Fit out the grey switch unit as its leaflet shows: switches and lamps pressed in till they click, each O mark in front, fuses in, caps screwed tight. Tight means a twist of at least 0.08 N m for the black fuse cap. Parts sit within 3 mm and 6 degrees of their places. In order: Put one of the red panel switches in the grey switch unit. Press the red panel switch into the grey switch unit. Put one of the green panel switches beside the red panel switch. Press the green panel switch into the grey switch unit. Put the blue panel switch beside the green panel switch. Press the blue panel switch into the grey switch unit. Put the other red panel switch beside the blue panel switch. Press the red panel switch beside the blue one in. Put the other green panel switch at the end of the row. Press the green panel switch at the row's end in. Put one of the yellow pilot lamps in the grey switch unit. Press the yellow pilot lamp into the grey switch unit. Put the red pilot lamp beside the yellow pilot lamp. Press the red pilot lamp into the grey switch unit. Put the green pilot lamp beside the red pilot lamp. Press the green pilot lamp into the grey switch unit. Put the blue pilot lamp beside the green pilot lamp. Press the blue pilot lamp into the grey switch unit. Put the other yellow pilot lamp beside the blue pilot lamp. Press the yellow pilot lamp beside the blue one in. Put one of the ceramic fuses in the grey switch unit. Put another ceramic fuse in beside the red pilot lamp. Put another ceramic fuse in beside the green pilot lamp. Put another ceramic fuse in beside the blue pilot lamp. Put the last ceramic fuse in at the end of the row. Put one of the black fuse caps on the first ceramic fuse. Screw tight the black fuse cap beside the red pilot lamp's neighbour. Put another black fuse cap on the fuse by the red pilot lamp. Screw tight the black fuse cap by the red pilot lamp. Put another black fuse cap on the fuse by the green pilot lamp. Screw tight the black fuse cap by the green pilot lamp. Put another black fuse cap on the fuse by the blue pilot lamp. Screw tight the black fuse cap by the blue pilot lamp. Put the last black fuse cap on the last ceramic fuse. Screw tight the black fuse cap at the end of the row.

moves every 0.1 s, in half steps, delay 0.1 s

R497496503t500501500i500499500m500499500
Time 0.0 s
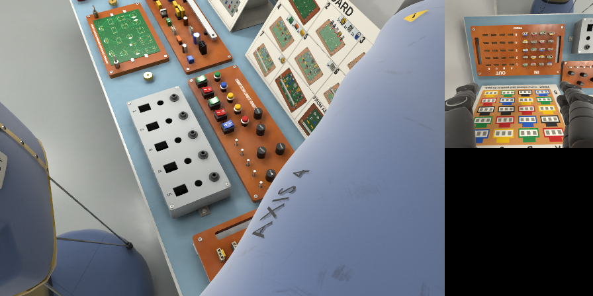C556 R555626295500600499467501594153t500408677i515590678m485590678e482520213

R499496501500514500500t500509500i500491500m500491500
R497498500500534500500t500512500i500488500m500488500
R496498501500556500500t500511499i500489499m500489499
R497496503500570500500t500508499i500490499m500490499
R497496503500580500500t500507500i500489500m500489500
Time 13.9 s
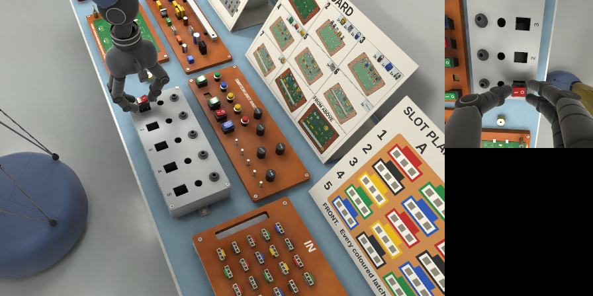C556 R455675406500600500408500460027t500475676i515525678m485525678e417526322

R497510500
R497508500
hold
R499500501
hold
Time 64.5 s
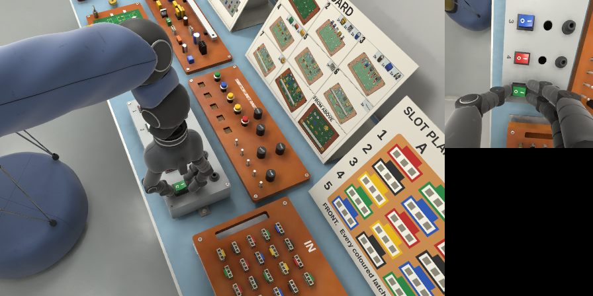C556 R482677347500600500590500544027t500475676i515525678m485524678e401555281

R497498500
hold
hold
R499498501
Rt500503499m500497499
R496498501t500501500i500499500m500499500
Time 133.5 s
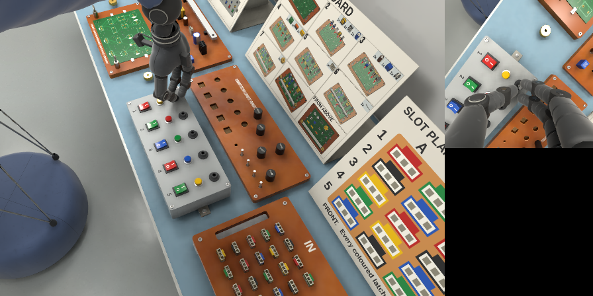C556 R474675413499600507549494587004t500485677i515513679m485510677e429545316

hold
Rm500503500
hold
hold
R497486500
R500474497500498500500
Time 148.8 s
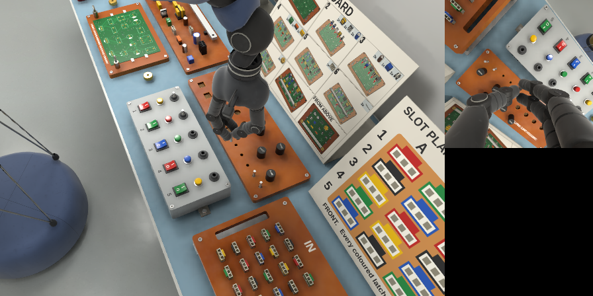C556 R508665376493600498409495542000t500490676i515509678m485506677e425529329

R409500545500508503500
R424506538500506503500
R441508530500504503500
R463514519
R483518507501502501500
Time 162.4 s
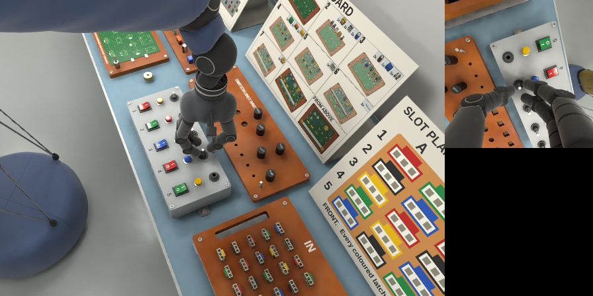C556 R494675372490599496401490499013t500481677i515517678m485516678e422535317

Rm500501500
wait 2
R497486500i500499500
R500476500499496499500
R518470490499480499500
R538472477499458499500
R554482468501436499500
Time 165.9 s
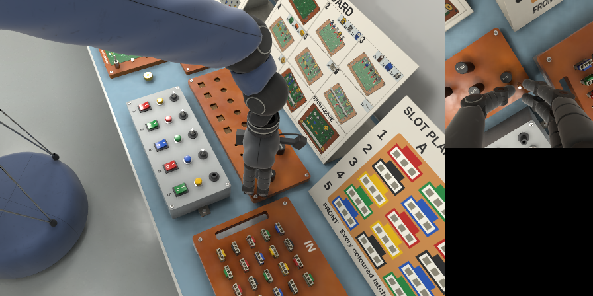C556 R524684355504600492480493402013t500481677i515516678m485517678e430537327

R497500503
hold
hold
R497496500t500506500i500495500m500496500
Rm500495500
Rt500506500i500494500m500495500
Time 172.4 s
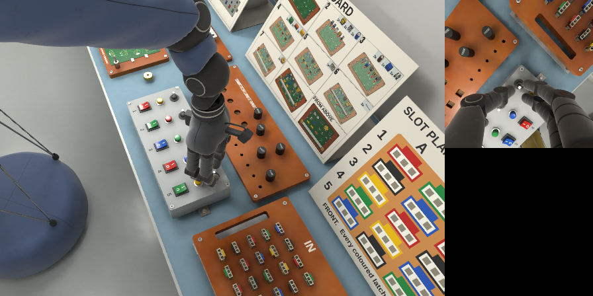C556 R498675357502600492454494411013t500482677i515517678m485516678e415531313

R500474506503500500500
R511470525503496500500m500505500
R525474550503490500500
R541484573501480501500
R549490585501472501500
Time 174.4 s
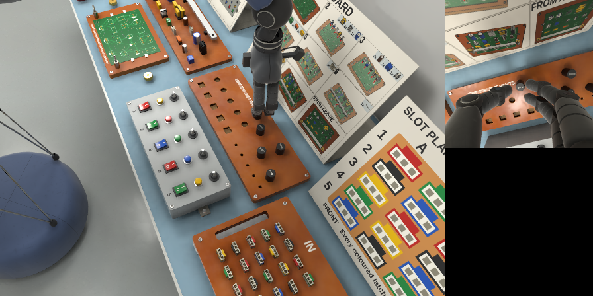C556 R528677406500600499508499400025t500476677i515523678m485523678e444545345

hold
hold
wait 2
R496504501
R496510501
R496516501
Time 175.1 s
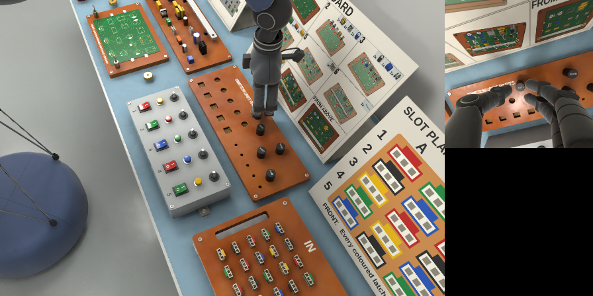C556 R528678406500600500508500400025t500476677i515523678m485523678e444545345

R499518501501500499500
R497518500
R497514500
R497508503500500500500
R497502503
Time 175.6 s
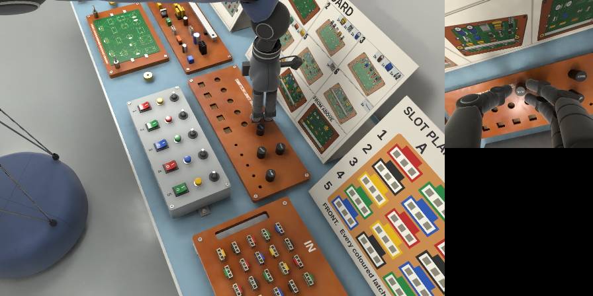C556 R528684406500600500508500400025t500476677i515523678m485523678e445548345

hold
Rt500505500i500495500m500496500
Rt500506500m500495500
Ri500495500m500495500
Rt500506500i500494500m500495500
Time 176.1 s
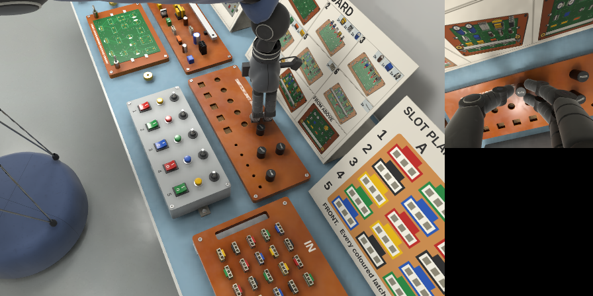C556 R528684406500600500508500400017t500480677i515519678m485519678e445548345

Rt500506500i500495500m500495500
Rt500501500i500498500m500499500
Rt500503498i500498498m500497498
R497498500t500506497i500495498m500495498
Rt500509496i500494497m500494497
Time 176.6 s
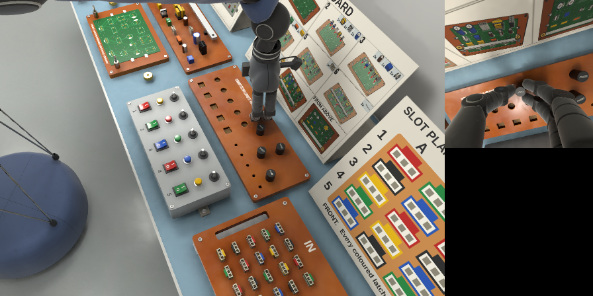C556 R528684407500600500508500400012t500482677i515516678m485517678e445548345

Rm500494498
Ri500494498
hold
hold
R497482500
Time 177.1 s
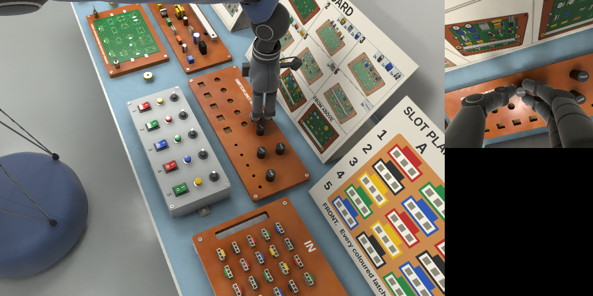C556 R528684406500600500508500400010t500483676i515515678m485516678e446548345

R496466501
R491440502500496500500
R484424503500488500500e482470500
R458420507500468500500e469458490
R427432511500452500500e463452482
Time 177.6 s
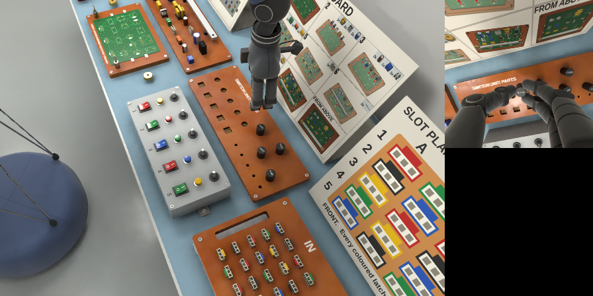C556 R526671407501600500515500401010t500483676i515515678m485516678e442543344

R404456515500444500500e460458476
R393482517499440501500e465468472
R390498517499440501500e469476474
R390498517499440501500e470478475
R387500517500440503500
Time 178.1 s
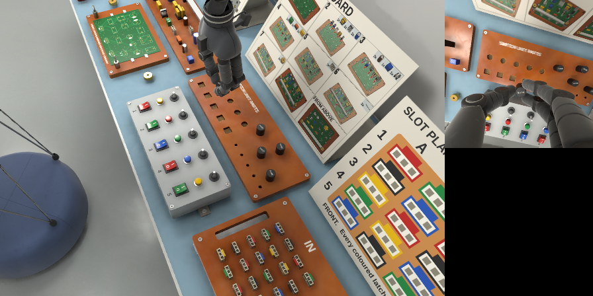C556 R500664411501600500563499422010t500484676i515515678m485516678e430531336

R390500517500444503500
R403504517500454503500
R421508514500468503500
R448514508500484503500
R474518504501494501500
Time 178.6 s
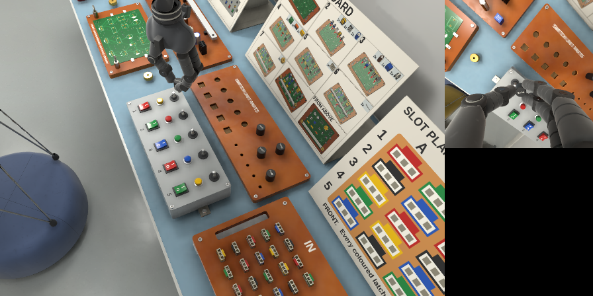C556 R474666414500600500589500454010t500484676i515515678m485516678e423526331

R491516502
R496510501
R496504501
R496502501
hold
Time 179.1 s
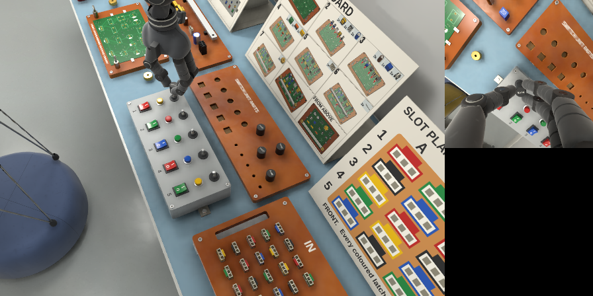C556 R473670415500600500589500455010t500484676i515515678m485516678e424527331

hold
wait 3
R496498498
R496502498499500499500
R496508498
R496514501
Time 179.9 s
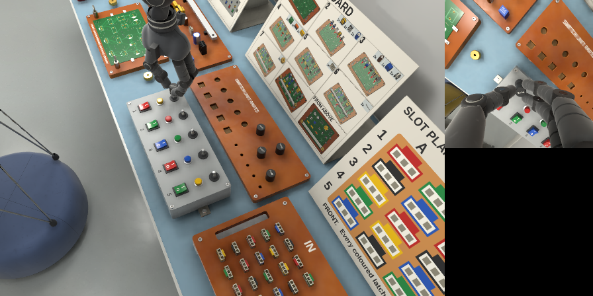C556 R473671414500600500589500455010t500484676i515515678m485516678e424527331

R496514501
R497512500
R497510500
R497506503500504500500
R497504503500530500500
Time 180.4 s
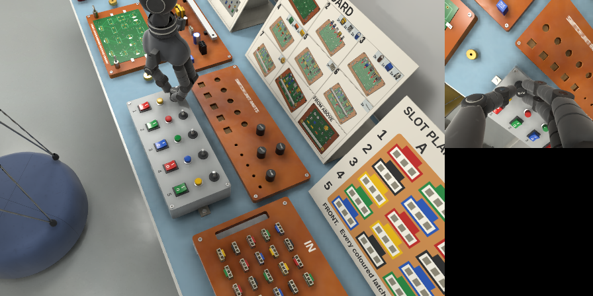C556 R473674414500600500589500454009t500485676i515515678m485517678e426529332

R497504503500558500500e514526485
R499502501500580500500t500506498m500492497
R500500500500592500500
R499498499500598500500i500497499m500495499
R499498499500598500500
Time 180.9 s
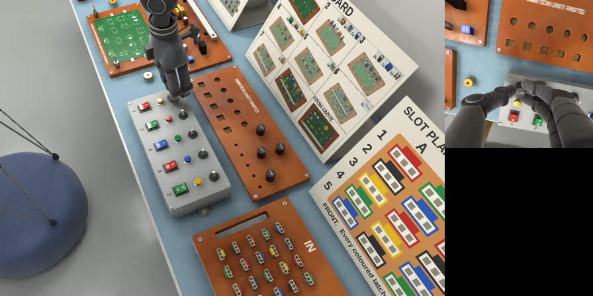C556 R473675415500600500545500411009t500483676i515514677m485515677e428533329

R497500500500598500500
R497500500500598500500e518540478
R497500500500598500500e520546474
R496500498500598500500
R496498498499598501500
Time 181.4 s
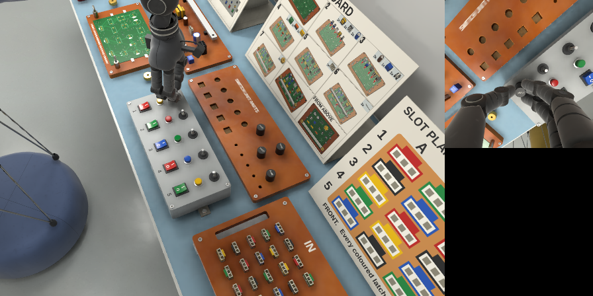C556 R474675414501600500450501413009t500483676i515514677m485515678e431541324

R497498500499598501500e511528488
R497500500500598500500
R494500500500598500500
R494498500500598500500
R496500501500598500500
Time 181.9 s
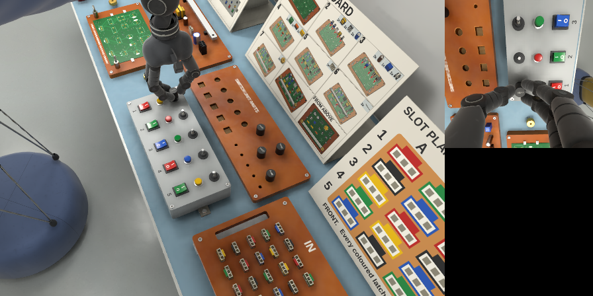C556 R474675414501600500403501476010t500482677i515514677m485515678e432545322

R496500501500598500500e509524489
R496498501501598501500
R496500501501598501500
R496500501499598501500e510522494
R494498502499598501500
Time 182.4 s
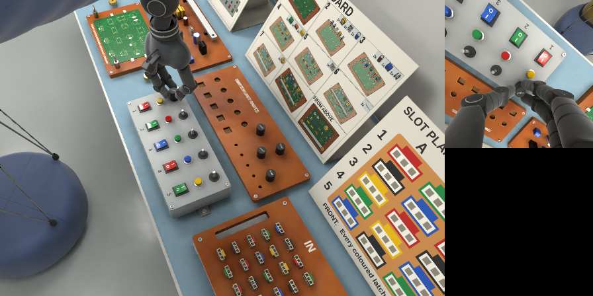C556 R474675413500600500421500561009t500482677i515514677m485515678e433549319

R494500502500598500500
R496500504500598500500
R497498503500596500500e507522493
R497498503500598500500
R497500503500598500500
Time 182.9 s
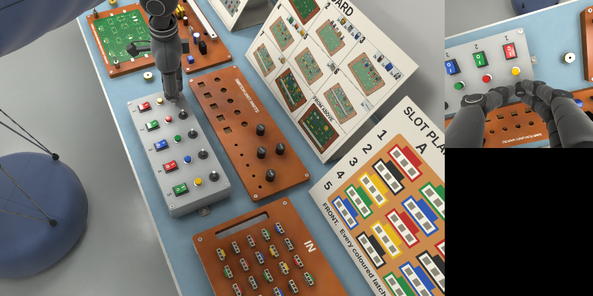C556 R473675413500600500499500600009t500482677i515513677m485515678e435553318

R497500503500598500500
R497498503500598500500e506522492
R497498503500598500500
R497500503500592500500e503508497
R497500503500584500500
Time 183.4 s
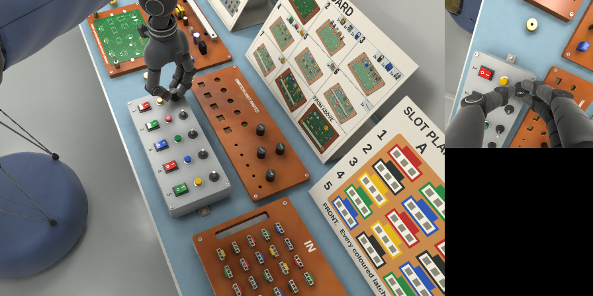C556 R473675414500600500582500557009t500482677i515513677m485515678e436556317

R497498503500564500500t500505498i500499500m500498499
R499496501500532500500t500501500i500499500m500499500
Rt500498500i500501500m500501500
Rt500497500i500503500m500502500
Rt500496500i500504500m500504500
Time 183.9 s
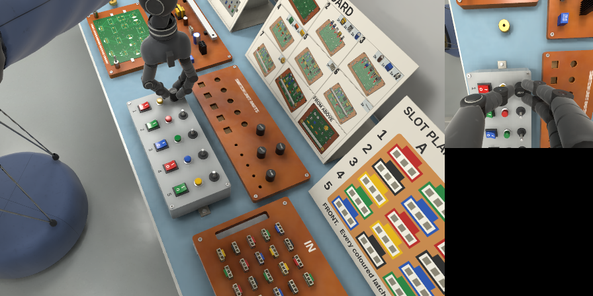C556 R473675414500600500595500531012t500481677i515514677m485516678e436556317

Rt500495500i500507500m500507500
Ri500507500
hold
R496496501500486500500
R494492500500456500500
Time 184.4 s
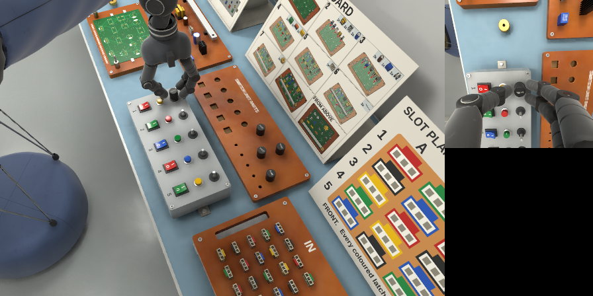C556 R473675414500600500595500532024t500476677i515522677m485523678e436556317

R496492498500430500500
R497494497500414500500i500500501
R499494499501406499500
R500496500501406499500e493480507
R500496500500406500500
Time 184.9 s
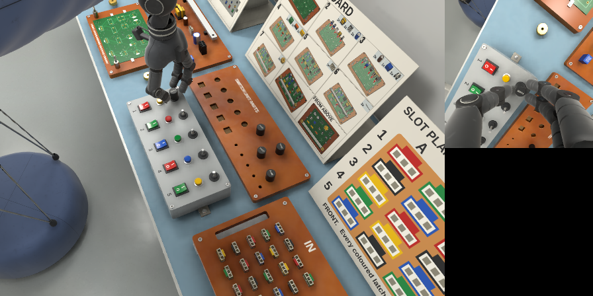C556 R473674413500600500550499586025t500475677i515523678m485523678e434553317

R500496500500406500500
R500498500500404500500
R501496501500404500500e498494504
R501496501500404497500
R499498501500402497500
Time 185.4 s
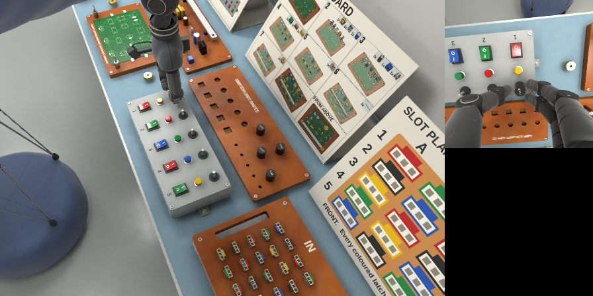C556 R474674413500600500465500594025t500475677i515523678m485523678e433547320

R499496501500402500500
R498496504500402500500e501490510
R500496503500402500500
R500498503501400499500
R498496504501402499500
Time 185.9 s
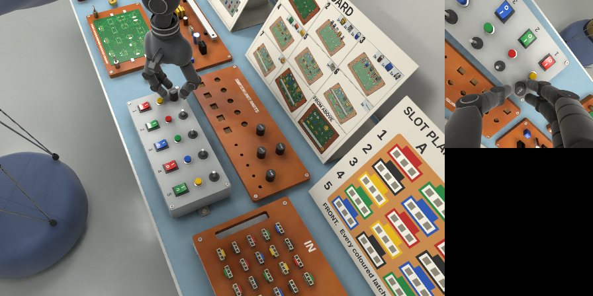C556 R474674414500600500405500530025t500475677i515523678m485523678e432543323

R496496504499402499500e498488510
R496496504499400499500
R497498503500400500500
R497496503500402500500
R496496504501402499500
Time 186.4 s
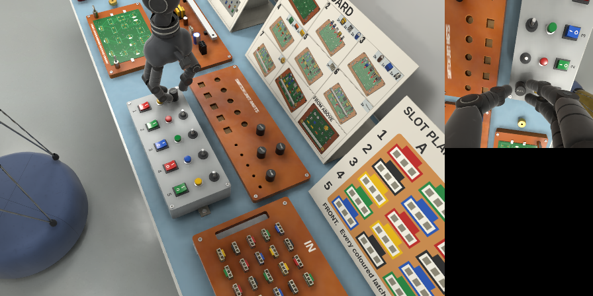C556 R474674415500600500419500442025t500475677i515523678m485523678e430538326

R494496502501402499500
R496496501501402499500e495488510
R494498500500406500500t500505500i500494500m500495500
R496500501500414500500
R496500501500438500500t500505500i500494500m500495500
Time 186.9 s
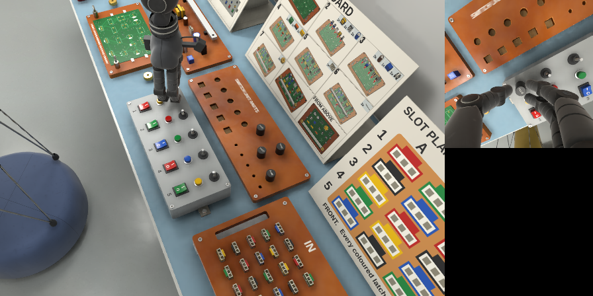C556 R473675415500600500494500400021t500478677i515520679m485521678e428532330

R496498501500470500500t500505500i500494500m500495500
R497498500500510500500t500505500i500498500m500495500
R499498501500548500500t500505500i500499499m500499500e510522484
R500498500500574500500t500504498i500495498m500497499
R500498500500590500500t500508496i500491497m500494497
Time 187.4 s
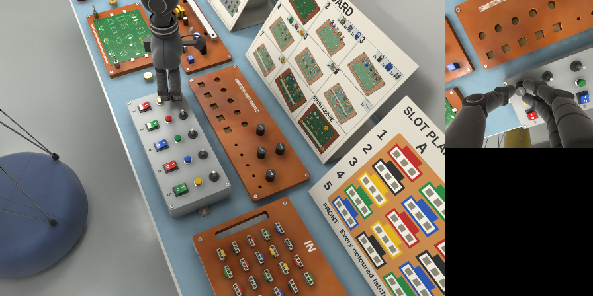C556 R474675415500600500491500400012t500483677i515517679m485517679e428532331

R499498499500598500500t500511495i500488496m500491496
R500498500500600500500t500511495i500490497
R499496499500600500500t500512495m500492497
R497496500500598500500
R497496500499598501500e512528487
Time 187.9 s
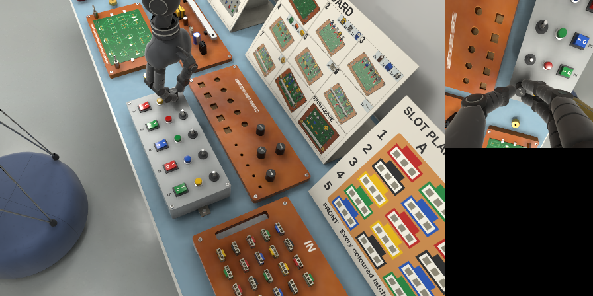C556 R474675414500600501417500445009t500483676i515514678m485515677e430537326

R497496500499600501500
R497496500500600500500
R496496498500598500500
R496496498500598500500e511528485
R494496500499598501500e515540481
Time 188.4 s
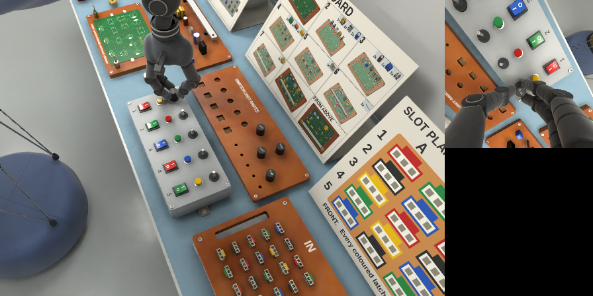C556 R474675414500600500405500532009t500483676i515514678m485515677e431543323

R494498500500600500500
R494498500500600500500
R494496500500598500500e508522491
R494496502499598501500
R494496502500596500500
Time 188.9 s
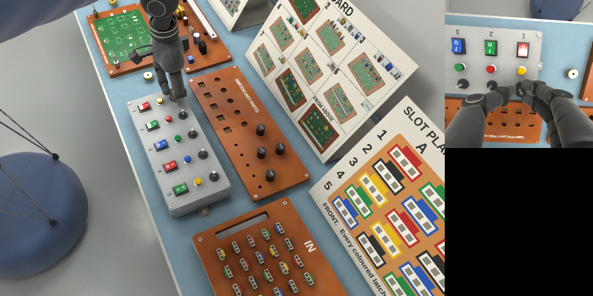C556 R474675413500600500468500595009t500483676i515514678m485515677e433549319

R494496502500594500500e505522490
R494496502500596500500
R494498502500596500500
R494496502500596500500e506516495
R496496504500594500500
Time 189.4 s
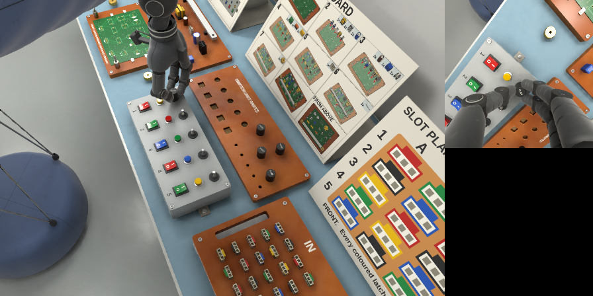C556 R473675413500600500553500585009t500483676i515514678m485515677e434553317

R496498504500590500500e507518496
R496496504500582500500t500511496i500492497m500493498
R497496503500558500500t500505498i500496499m500497499
R497494503500526500500t500499500i500501500m500500499
R496494501500506500500t500498500i500502500m500501500
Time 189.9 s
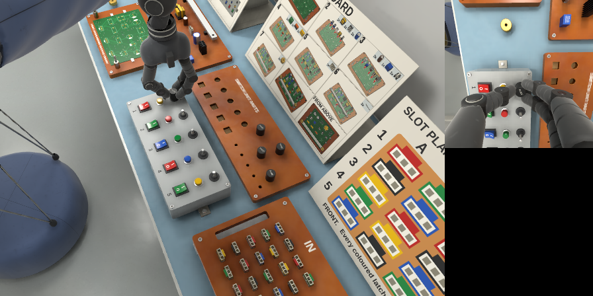C556 R473675414500600500595500532010t500483676i515514679m485516678e435555317

Rt500497500i500503500m500503500
Rt500496500i500503500m500503500
Rt500495500i500508500m500506500
R499496501i500508499m500506500
Ri500505499
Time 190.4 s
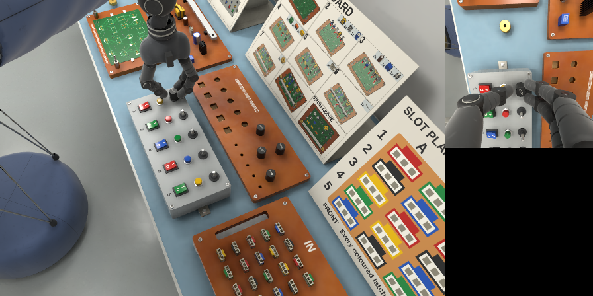C556 R473675414500600500595500531021t500478676i515521679m485521678e435555317

Rt500498500i500501500m500501500
R497496500500480500500
R497496500500450500500i500499500m500499500e500504497
R499496499500424500500t500498501
R499496499500410500500
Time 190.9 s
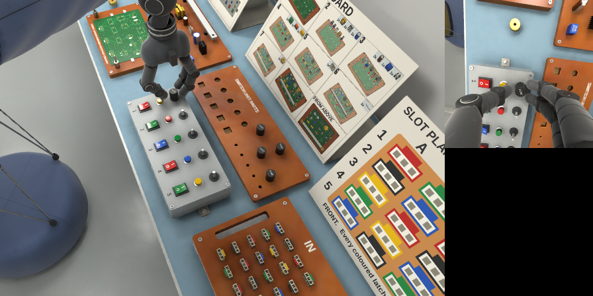C556 R473675414500600500585500553025t500476676i515523678m485523678e435555317

R499496499500404500500e499494501
R500498500501402499500e494482508
R501498499501402499500t500501499
R500494500499402499500
R500496500499402499500
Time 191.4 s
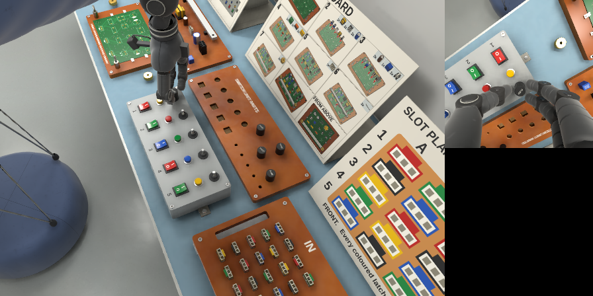C556 R473675413500600500511500599026t500475677i515523678m485523678e433550318

R500496503500402500500e498492504
R500498500500402500500
R500496500501404499500
R500496503501402499500
R498496504500402500500e501490510
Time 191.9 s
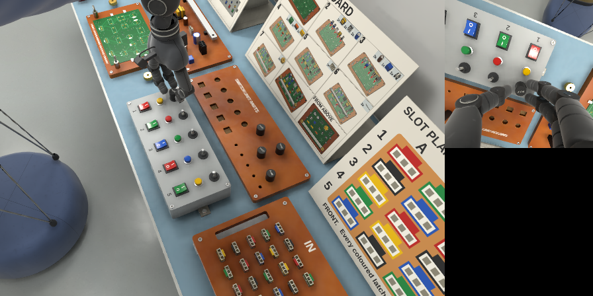C556 R474675413500600500429500570025t500476676i515523678m485523678e432545321

R498496504499402499500
R498498504501402499500
R497498503501402499500
R497496503500402500500
R497496503499402499500e498488513
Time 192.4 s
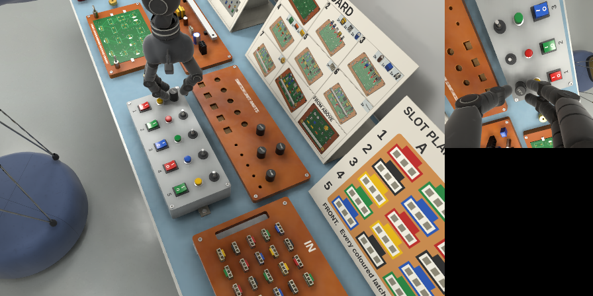C556 R474675414500600500401500487025t500476676i515523678m485523678e431540324

R497498503501408499500
R496500501501420499500t500501500i500498500m500498500
R496500501500448500500t500504500i500495500m500496500
Rm500496500
Rt500504500i500495500m500495500
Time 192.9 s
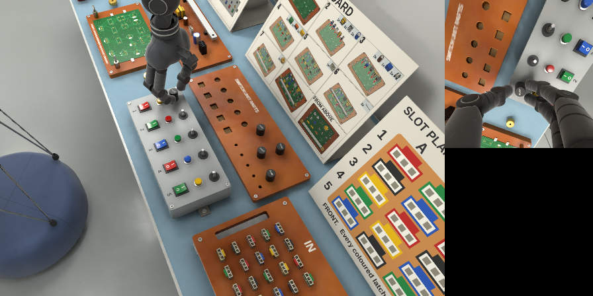C556 R474675415500600500431500428020t500478676i515520678m485521678e430537327

Rt500504500i500495500m500495500
Rt500504500i500495500m500495500
Rt500501500i500499500m500495500
Rt500502499i500498499m500499499
Rt500510496i500491497m500493497
Rt500516493i500487495m500489495
hold
R499496501500524500500i500488495m500489496
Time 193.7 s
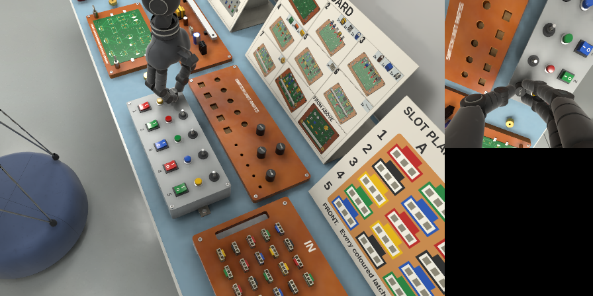C556 R474675415500600500430500428010t500483676i515515678m485515677e430537327

R497496500500556500500i500487495
R499496499500580500500t500515494i500486495m500488496
R499496499499592499500t500517493i500485494m500487495
R497496497499598499500t500520491i500484493m500485494e511526485
R496496498500598500500
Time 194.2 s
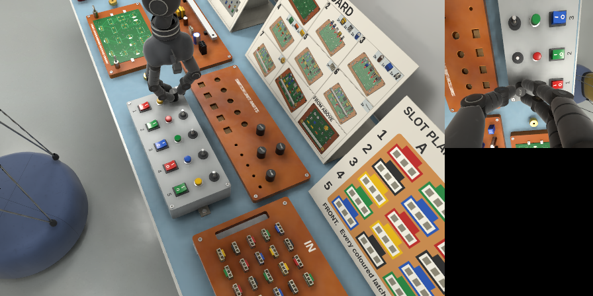C556 R474675414500600500402500482008t500484676i515514678m485514677e431539325

R496496498500598500500
R496496498500598500500m500486494
R496496498500598500500e513538481
R494496500500598500500e514544477
R494496500500598500500
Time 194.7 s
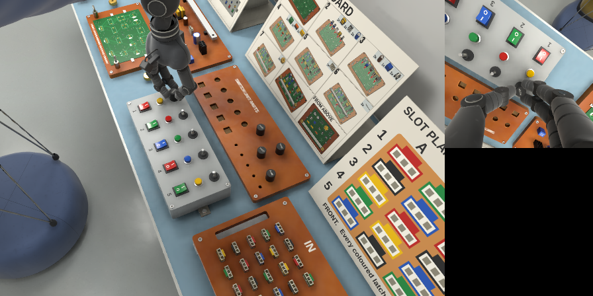C556 R474676413501600500426500567008t500484676i515514678m485514677e432546321

R494496500499600501500
R493496501499598501500
R493496501500598500500e505524488
R493496501500598500500
R493496501500598500500
